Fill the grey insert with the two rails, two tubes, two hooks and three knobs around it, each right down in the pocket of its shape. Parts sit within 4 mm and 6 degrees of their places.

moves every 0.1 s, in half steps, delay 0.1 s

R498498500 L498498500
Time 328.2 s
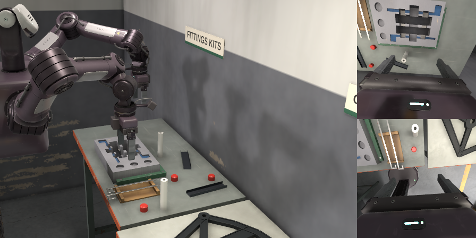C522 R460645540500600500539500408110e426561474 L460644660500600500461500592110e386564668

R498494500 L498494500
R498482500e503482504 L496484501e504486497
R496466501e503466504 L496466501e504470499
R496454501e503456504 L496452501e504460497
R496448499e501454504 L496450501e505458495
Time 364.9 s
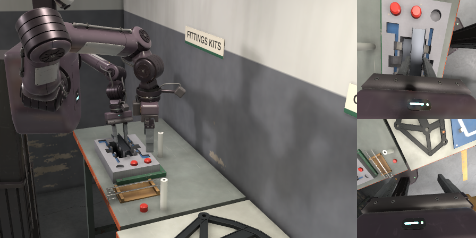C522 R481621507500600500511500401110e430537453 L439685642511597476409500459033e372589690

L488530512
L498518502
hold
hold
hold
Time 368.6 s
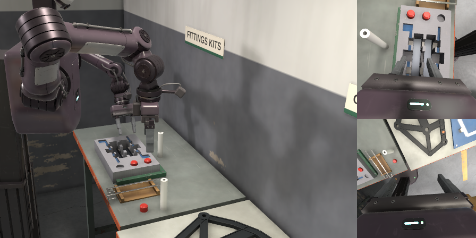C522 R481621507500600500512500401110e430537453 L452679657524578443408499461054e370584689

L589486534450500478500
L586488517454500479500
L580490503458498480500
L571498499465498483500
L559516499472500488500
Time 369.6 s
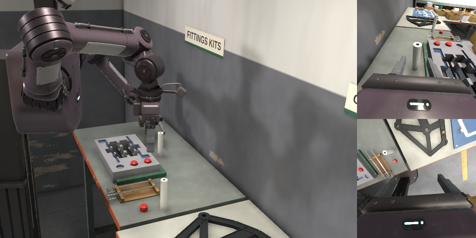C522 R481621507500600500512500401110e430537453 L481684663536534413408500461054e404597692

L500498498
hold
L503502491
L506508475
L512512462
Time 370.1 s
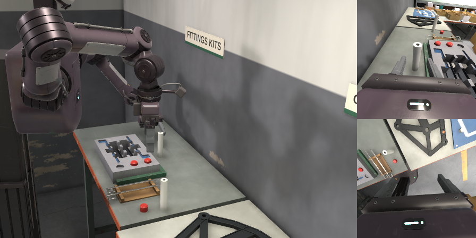C522 R481621507500600500512500401110e430537453 L482684661537534413408500461054e405597692

L514514459
L512512464500500500461
L508508472
L505504483
hold
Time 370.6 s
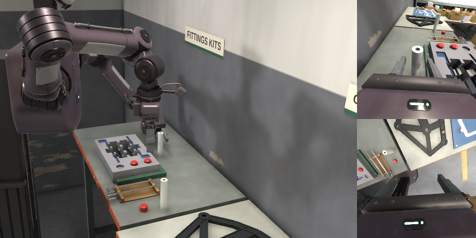C522 R481621507500600500512500401110e430537453 L485688652536534413408500461054e408600691

hold
hold
hold
hold
hold
L498476498
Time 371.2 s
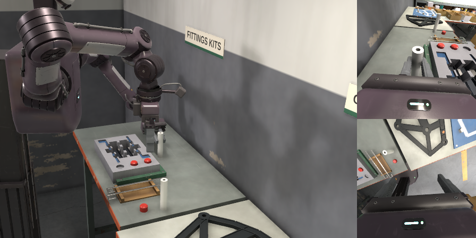C522 R481621507500600500512500401110e430537453 L485688652537534413408500461024e408600691

L496454499503498504500
L490446500506494523500
L480448501509492541500
L472460501512488551500
L466474501515486554500
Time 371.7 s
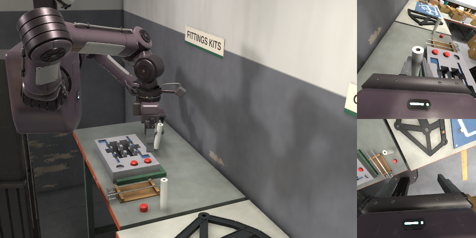C522 R481621507500600500512500401110e430537453 L483677653533546417412483455024e401590693

L460486504515484554500
L459492507517480554500
L459496507518478552500
L457500507518476550500
L456504505520474549500
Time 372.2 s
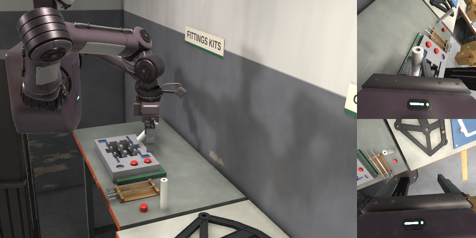C522 R481621507500600500512500401110e430537453 L472674655517571431440453436024e392587693

L454506505522474549500
L457506507523472545500
L457508507525470543500
L457510507527468542500
L457510507529468540500
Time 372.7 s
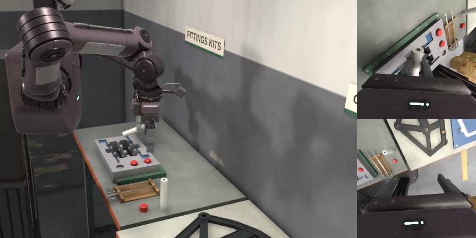C522 R481621507500600500512500401110e430537453 L460677657498587451483452414024e392586693

L457510507530468538500
L457512507532466537500
L457514509534466535500
L457518509533466531500
L459530507530470525500
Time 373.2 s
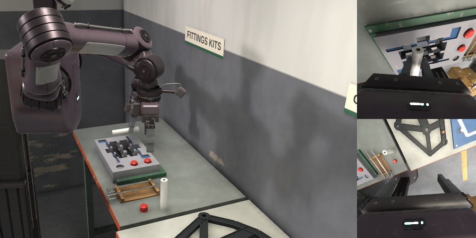C522 R481621507500600500512500401110e430537453 L447681660476594478529485405024e399586693

L460540504526476520500
L474540502516486512500
L488532502
L496516501
L498504498
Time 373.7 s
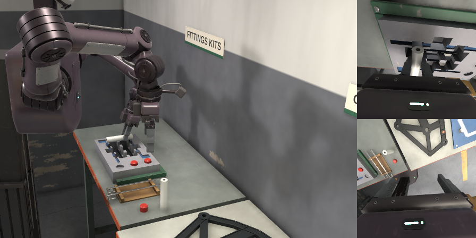C522 R481621507500600500512500401110e430537453 L442690661469594487540500409024e404588693

hold
hold
L500510498
L500520498
L500524500
L498524500
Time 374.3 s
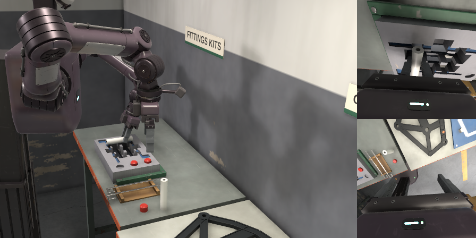C522 R481621507500600500512500401110e430537453 L442694661469594486540500408024e406589692

L498526498
L500530498500500500500
L498526498e524500496
L498516498e518500497
L500506498
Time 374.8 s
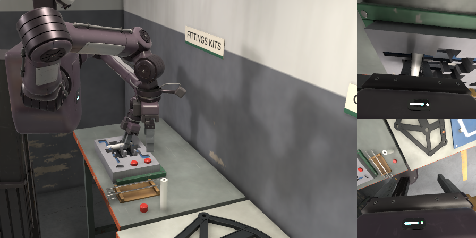C522 R481621507500600500512500401110e430537453 L442701661468594486540500408024e410590692

hold
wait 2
L498500500500500500510
L498500500500500500506
hold
hold
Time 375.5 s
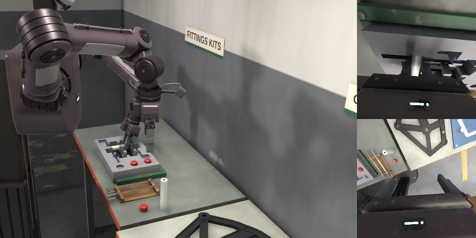C522 R481621507500600500512500401110e430537453 L442702661469594486540500408026e410590692

hold
hold
L498486498
L498466498
L500450498
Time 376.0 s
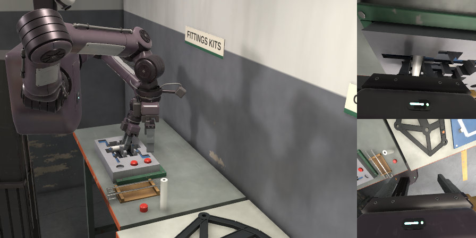C522 R481621507500600500512500401110e430537453 L442701661468594486540500408030e410590692

L500440498
L507438483497502496524
L527442455494506491500
L543458430489510482500
L555478416483518470500
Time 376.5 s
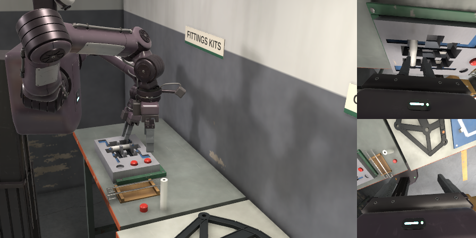C522 R481621507500600500512500401110e430537453 L445686657472595485538497408030e404587693

L558492410479522461500
L558498410479526455500
L558502410480526451500
L556504410482526448500e498504500
L552502409483524448500e504504499
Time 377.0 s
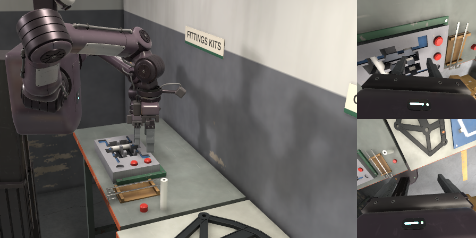C522 R481621507500600500512500401110e430537453 L463683630507595469508469405054e404588693

L550502407485524446500e512510496
L545502404489524445500
L539500403491522445500
L533500402493520442500
L529498402495518442500
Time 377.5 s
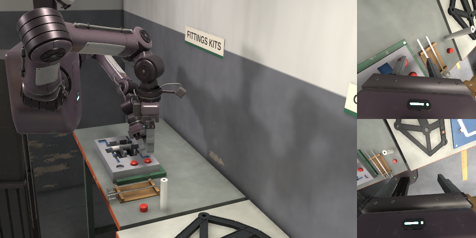C522 R481621507500600500511500401110e430537453 L474684606539581455473463411054e409591692

L523498403497516442500e566558471
L519500404499514441500
L515500402501512443500
L512498401504510447500
L509500403503506455500
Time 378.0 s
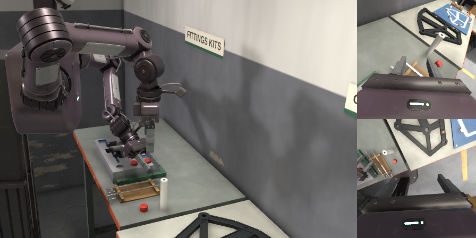C522 R481621506500600500512500401110e430537453 L482683579567551445445484418054e426609682

L506502412501502469500e546576422
L503502429501502484500
L502502451
L500502476
L499500492
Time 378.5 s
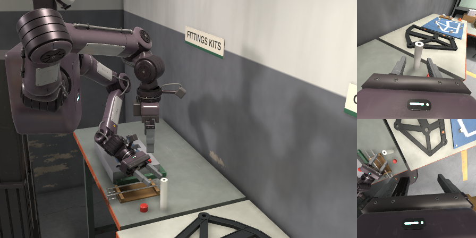C522 R481621506500600500512500401110e430537453 L484684558575534443440500420054e436627665

hold
hold
hold
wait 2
L496500503
hold
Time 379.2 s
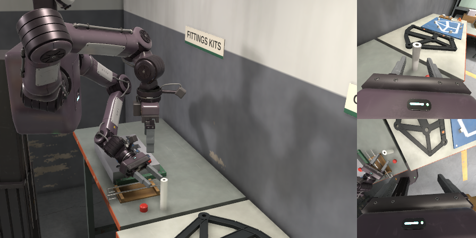C522 R481621506500600500512500401110e430537453 L484684556575534443440500420054e437627664

L496500503
hold
hold
L513506490500498498500
L527512481
L531514477
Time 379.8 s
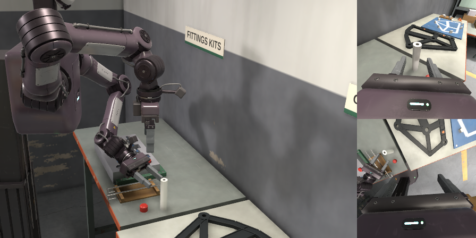C522 R481621506500600500512500401110e430537453 L485685556575534444440500420054e437628663

L531514477500500500462
L521510482
L513504490
L505502495
L500500500
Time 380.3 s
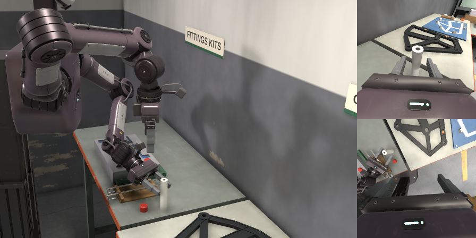C522 R481621506500600500512500401110e430537453 L493688550576534444440500420047e441630657

hold
hold
hold
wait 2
L496476503
L491452509501500504500
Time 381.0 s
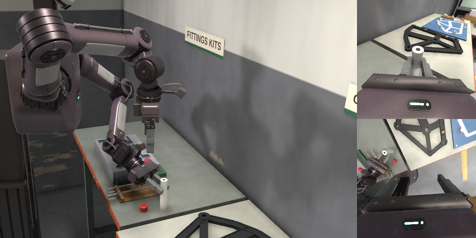C522 R481621506500600500512500401110e430537453 L493688550576534444440500420024e440630657

L473448535499498516500
L451458563497496531500e474440577
L439478575497492545500e463428583
L437496575497490555500e456426576
L439508575497486559500
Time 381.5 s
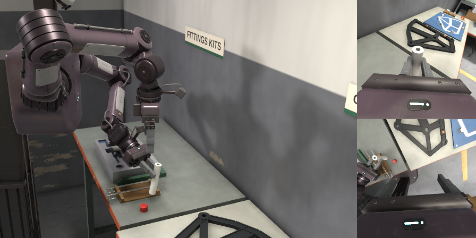C522 R481621506500600500512500401110e430537453 L482678563566553446446483417024e432614677

L439514575502484561500
L442514578504482560500
L447514584506478560500
L451512587510476559500
L456512588512476559500
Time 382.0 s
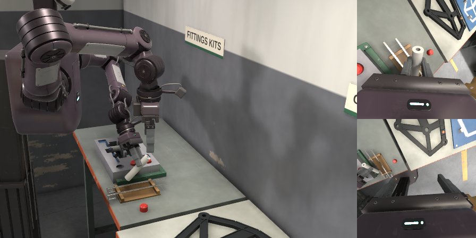C522 R481621506500600500512500401110e430537453 L468680582540580455473463411024e423602686

L460510592514474559500e503464504
L464508593517472558500
L471508594519472556500
L475508593521472553500
L477506597522472551500
